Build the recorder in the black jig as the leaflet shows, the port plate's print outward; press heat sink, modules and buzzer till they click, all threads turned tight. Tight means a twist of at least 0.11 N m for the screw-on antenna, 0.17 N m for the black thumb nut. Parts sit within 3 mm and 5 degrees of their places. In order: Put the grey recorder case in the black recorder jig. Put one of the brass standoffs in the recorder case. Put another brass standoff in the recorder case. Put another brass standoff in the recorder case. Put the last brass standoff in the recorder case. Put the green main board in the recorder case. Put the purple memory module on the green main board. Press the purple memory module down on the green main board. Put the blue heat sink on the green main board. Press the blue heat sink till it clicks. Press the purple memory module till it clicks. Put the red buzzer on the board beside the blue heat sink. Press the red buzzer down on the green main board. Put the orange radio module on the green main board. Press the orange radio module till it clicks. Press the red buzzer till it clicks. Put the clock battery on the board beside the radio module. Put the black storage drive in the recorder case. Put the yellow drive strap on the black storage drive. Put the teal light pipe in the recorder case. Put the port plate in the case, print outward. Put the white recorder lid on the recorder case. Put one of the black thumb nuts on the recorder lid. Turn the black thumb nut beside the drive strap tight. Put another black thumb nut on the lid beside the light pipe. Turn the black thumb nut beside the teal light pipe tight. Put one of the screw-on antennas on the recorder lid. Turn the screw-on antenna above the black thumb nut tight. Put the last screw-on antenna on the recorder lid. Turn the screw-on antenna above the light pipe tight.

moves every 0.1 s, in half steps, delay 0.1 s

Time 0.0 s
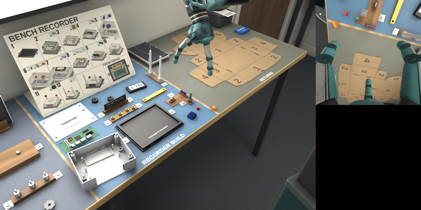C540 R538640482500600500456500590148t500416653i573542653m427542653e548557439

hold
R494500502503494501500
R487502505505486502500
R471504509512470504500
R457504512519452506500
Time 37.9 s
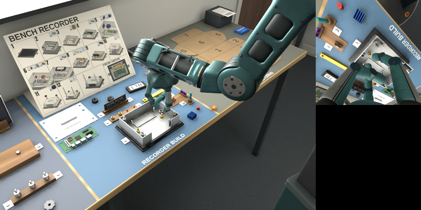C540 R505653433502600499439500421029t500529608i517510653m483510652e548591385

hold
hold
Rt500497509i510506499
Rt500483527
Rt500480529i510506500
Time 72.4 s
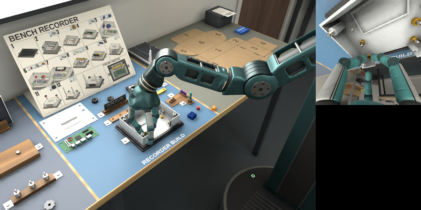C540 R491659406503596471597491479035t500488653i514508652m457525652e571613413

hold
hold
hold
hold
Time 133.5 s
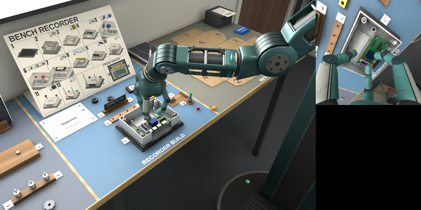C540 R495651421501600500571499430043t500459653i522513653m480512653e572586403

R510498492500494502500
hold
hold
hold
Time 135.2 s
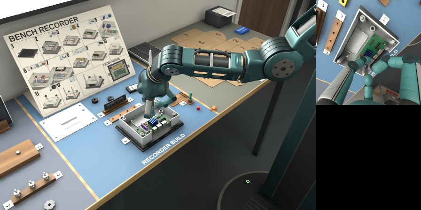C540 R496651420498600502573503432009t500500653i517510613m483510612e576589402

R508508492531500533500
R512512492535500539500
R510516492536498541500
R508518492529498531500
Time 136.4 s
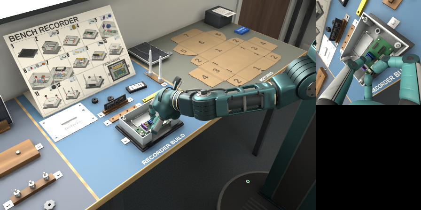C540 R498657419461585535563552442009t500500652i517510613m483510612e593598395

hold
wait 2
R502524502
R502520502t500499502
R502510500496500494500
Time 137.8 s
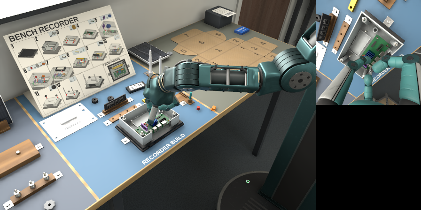C540 R497652420486598513572519434010t500500653i517510613m483510612e583594399

R496496502483500483500
R502498500
hold
R502500500500500500500
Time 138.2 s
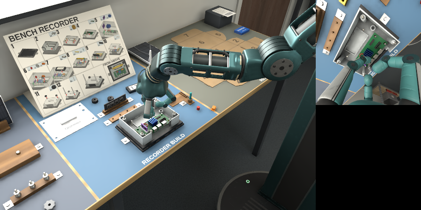C540 R496651420500600500574500432010t500500653i517510613m483510612e575589402

hold
R498500500
R492500494
R485500485
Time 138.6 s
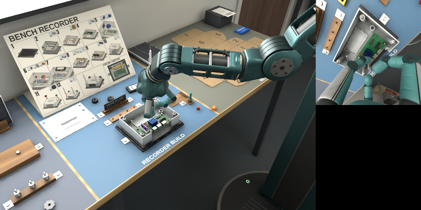C540 R496651420500600500574500432010t500500653i517510613m483510612e575589402

R477500475
R473500471
R473500475
R479500481
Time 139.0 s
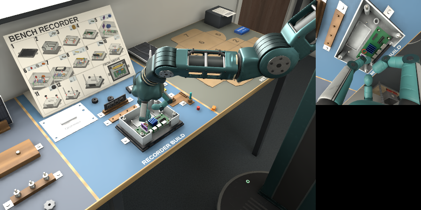C540 R492651416500600500574500432010t500500653i517510613m483510612e570585401

R490500488
hold
hold
hold
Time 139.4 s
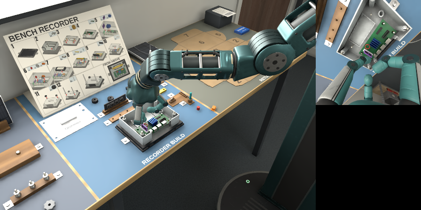C540 R489651413500600500574500432010t500500653i517510613m483510612e568583399

R500502498504500506500
R502504498510500512500
R506506494521500521500
R510508492529500531500
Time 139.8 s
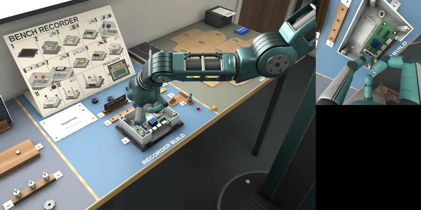C540 R489651413496600503574505432010t500500653i517510613m483510612e570585399

R512512492535500539500
R510514492535500539500
R506514494529500531500
R504516496519500523500
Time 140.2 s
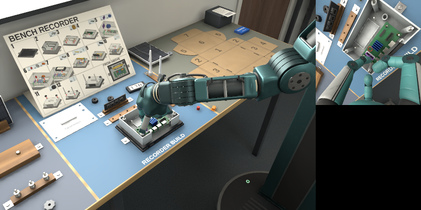C540 R491653412473593525568537437010t500500653i517510613m483510612e582593394

R502516498511500514500
R502516500
R498512502
R500514502
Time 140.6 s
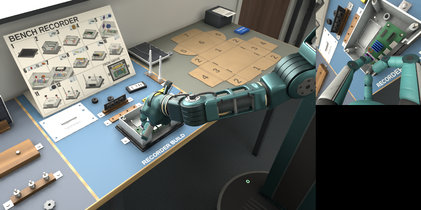C540 R491656412463587534564550441010t500500652i517510613m483510612e585595392

R502516502
hold
Rt500500501
hold
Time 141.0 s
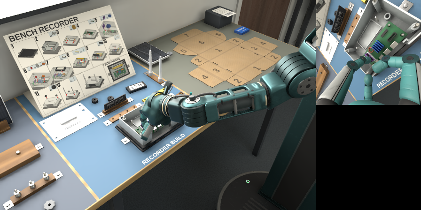C540 R490656412462586534563551442010t500500652i517510613m483510612e585594392

R502516502t500500501
hold
hold
hold
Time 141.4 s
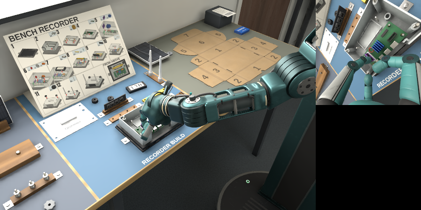C540 R490656412462586534563551442010t500500652i517510613m483510612e585594392

hold
R502518504
R502520504
R504520504
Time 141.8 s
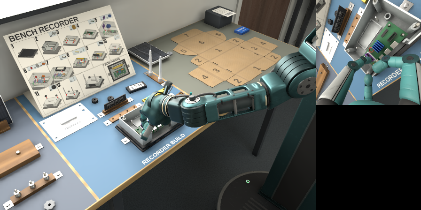C540 R490656412462586534563551442010t500501652i517510613m483510612e585594392

R504522504
R504524504
R504524504t500499501
hold
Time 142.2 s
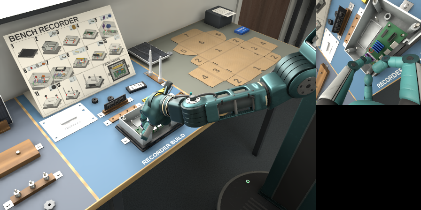C540 R490656412462586534563551442010t500501652i517510613m483510612e585594392

hold
R504526504
hold
R504528506
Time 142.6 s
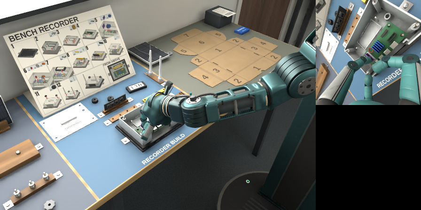C540 R491656412461586534563552442010t500500652i517510613m483510612e585594392

R504530506
hold
R506532506
hold
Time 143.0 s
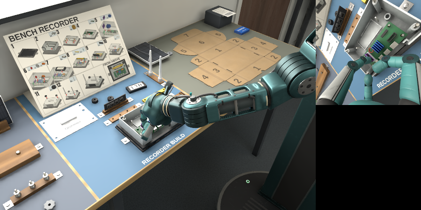C540 R491656412461586534563552442010t500500652i517510613m483510612e585594392

R506534506
Rt500498502
hold
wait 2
R504534508
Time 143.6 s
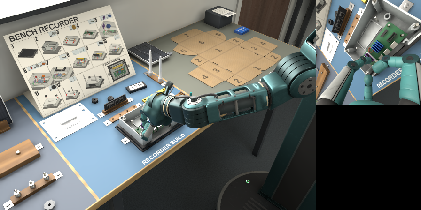C540 R491656412461585534563552442010t500501652i517510613m483510612e585594392

Rt500497503
hold
R504534508
R502534508
Rt500496503
hold
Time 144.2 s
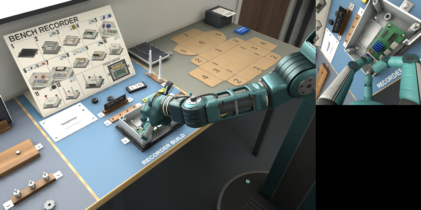C540 R491656412461585534563552442010t500502652i517510613m483510612e585594392

Rt500495503
hold
Rt500495503
Rt500495503
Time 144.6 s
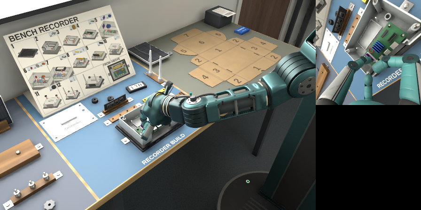C540 R491656412461585534563552442010t500500652i517510613m483510612e585594392

hold
R502534508
hold
R502534510
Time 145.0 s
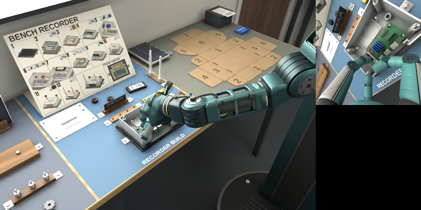C540 R490656412461585534563552442010t500500652i517510613m483510612e584594392

R500534510t500496503
hold
hold
Rt500495504
hold
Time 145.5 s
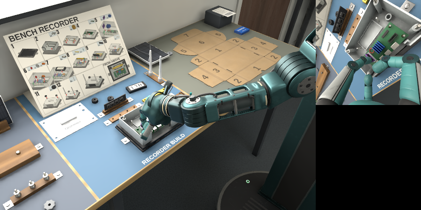C540 R490656412461585534563552442010t500501652i517510613m483510612e584594392

Rt500494504
hold
Rt500493504
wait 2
R504536508t500493505
R504538508
hold
R504542510t500492504
hold
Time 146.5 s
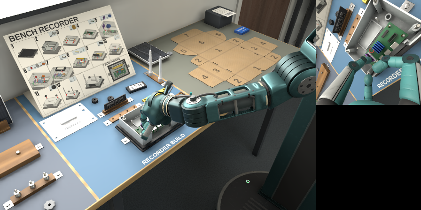C540 R490656412461585534563552442010t500501653i517510613m483510612e584594392

R504542510
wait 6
R504540508t500494504
hold
hold
hold
hold
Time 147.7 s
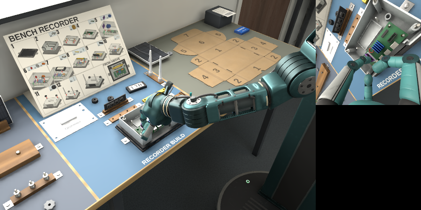C540 R491656412461585534562552442010t500499652i517510613m483510612e584594392

R504540508
Rt500495503
hold
Rt500496503
hold
Rt500497503
R504536508
R504530506t500497503
R502520504
R502508504t500498502
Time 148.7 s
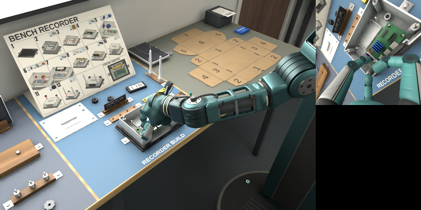C540 R491656412461585534563552442010t500499653i517510613m483510612e585594392

R498496504492500488500
R496486504485500483500
R492478506477502473500
R492478506469500463500t500502499
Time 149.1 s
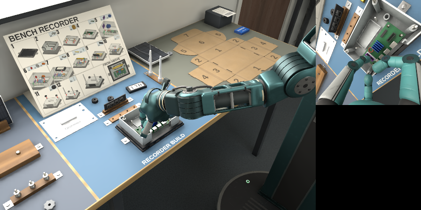C540 R490654412469591528567542438011t500497655i517510613m483510612e585595393

R490482508464500461500t500502498
R492490508465500463500t500502498
R494494504473500471500
R496496502481500481500
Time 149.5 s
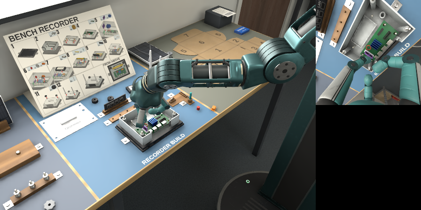C540 R490652413494600506573508432010t500500653i517510613m483510612e573587397

R500498502492500490500
hold
hold
hold
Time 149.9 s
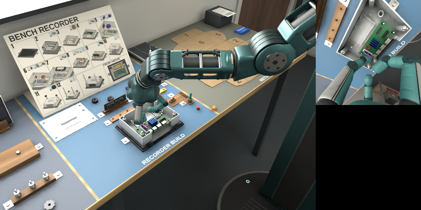C540 R490651413500600500573500432009t500500653i517510613m483510612e568583399

Rt500502498i491495503m509495503
Rt500489502
Rt500483503i491495503m509495503
Rt500483503i491495502m509495502
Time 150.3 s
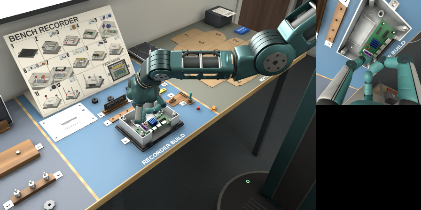C540 R489651413500600500573500432002t500494653i510506616m490506616e568583399

Rt500483502i491495501m509495502
Rt500483501i490494501m510494501
Rt500483500i490494501m510494501
Rt500484499i490494501m510494501
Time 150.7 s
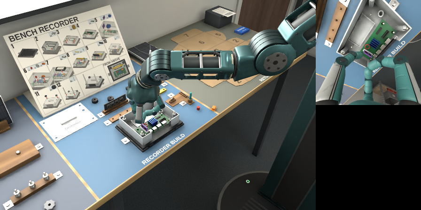C540 R489651413500600500573500432014t500471656i507504626m492505626e568583399

Rt500487498i490494501m510494501
Rt500494498i492495502m509495501
Rt500499498i494496503m507496502
Rt500503498i496498503m506497503
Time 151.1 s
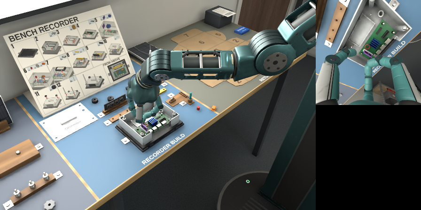C540 R489651413500600500573500432021t500457654i506503636m494504636e568583399

Rt500502498i497498503m505497502
R498506500500502500500t500502498i498499503m503498503
R496510500500504500500t500503498i499499504m501499504
R494512502500506500500t500504497i500500504m500500504
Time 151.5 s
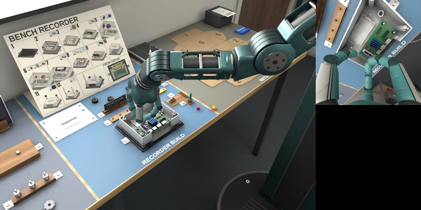C540 R489652413500600500573500431020t500461651i507504644m494504643e567583399

R494512502500508500500t500505498i501501504m498501504
R496508502t500501500i503502505m497502505
Rt500498502i504502505m497502505
Rt500495503m497502504
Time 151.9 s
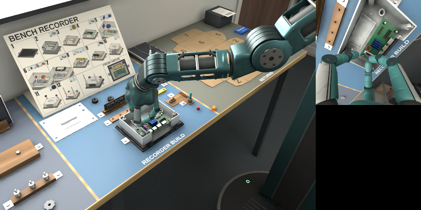C540 R488654413500600500570500429022t500465650i510506650m490505650e565580399

Rt500496502
R502502500
hold
hold
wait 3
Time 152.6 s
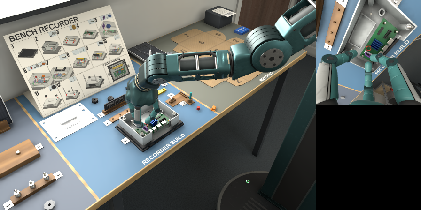C540 R488654413500600500570500429028t500460652i512507652m488507652e565581399

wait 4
R500502500
R500506500
R500512500
R500516500
R500518500
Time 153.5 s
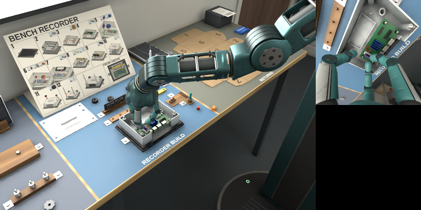C540 R488656413500600500570500429028t500460652i512507652m488507652e564580399

R500516500
R498510500
R500506500
hold
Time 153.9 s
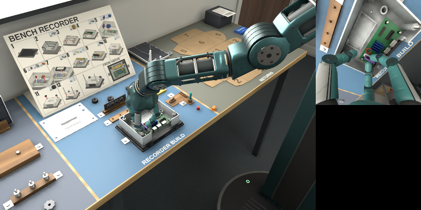C540 R488658413500600500570500429028t500460652i512507652m488507652e563579399

hold
hold
Ri497498500m505497500
hold
Rm504498500
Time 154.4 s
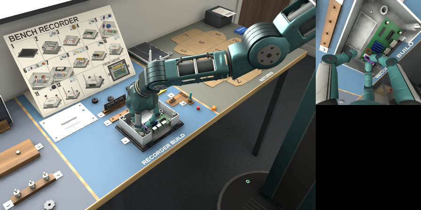C540 R488659413500600500570500429026t500460652i511506653m490506653e563578400

hold
Ri498499500m502499499
Ri497498499m503498499
Rm504498498
Ri496498498m504497498
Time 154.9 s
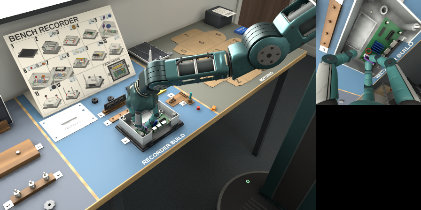C540 R488659413500600500570500429023t500460652i509505653m492505653e563579399

hold
Ri496498497m505497497
hold
hold
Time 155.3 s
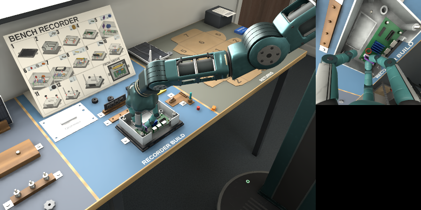C540 R488659413500600500570500429022t500460652i509505653m493504653e563579399

hold
R500496500
R500492500
R500488500
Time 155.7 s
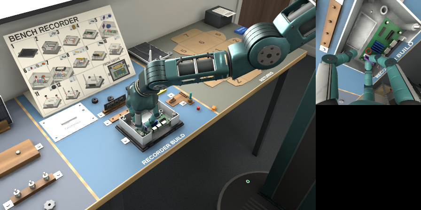C540 R488658413500600500570500429022t500460652i509505652m493504652e563579399

R500486500
R500486500
R500488500
R500492500
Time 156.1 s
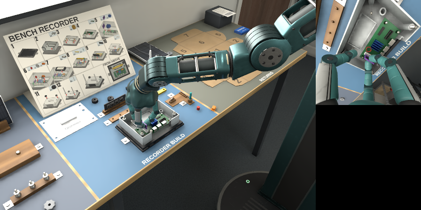C540 R488656414500600500570500429022t500460652i509505652m493504652e564580399

R500494500
hold
hold
hold
R502508498508496510500
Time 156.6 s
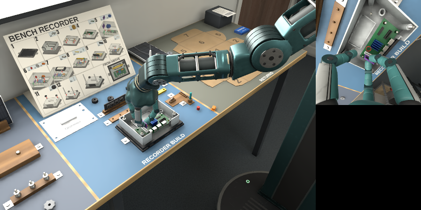C540 R488655414500600500570500429022t500460652i509505652m493504652e565580399

R502514496515492517500
R506514494517492517500
R502506496513496514500
R502506498
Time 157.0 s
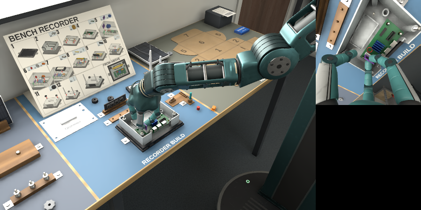C540 R488657413491599508572512432022t500460652i509505652m493504652e570585397

R500506500502500502500
R500504500
hold
R504500498
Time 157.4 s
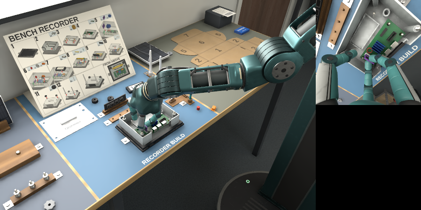C540 R489658413488599511572516433022t500460652i509505652m493504652e572587397

hold
R500500498494500494500
R496502502488500488500
R494504504488500488500i499500500m499500500
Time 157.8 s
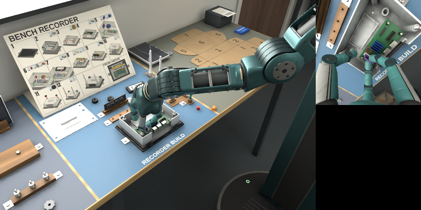C540 R489658413490599509572514432022t500460652i509505652m493504652e572586397

R496506504490500490500i499500501
R498504502494500494500m499500501
Ri498499500m501500500
R502502500i497498499m502499500
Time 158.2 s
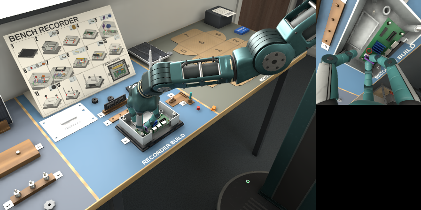C540 R488659413496600502573504432024t500460652i510506653m492505653e566582399

Ri496498498m503498499
Ri496498497m504498498
Rm505497497
Ri499500498m499500498
